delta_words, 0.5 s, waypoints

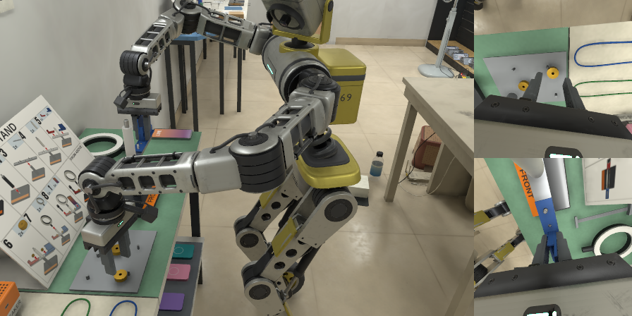R -262 529 994, 0 100 -1, -100 0 8, 16. L -240 609 590, 0 100 0, -34 0 -94, 42. Base. Camera 1472, 1 52 86, 100 -1 0

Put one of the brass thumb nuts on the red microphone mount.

R up 2 tipaway 0 open 24 L down 2 B500500500
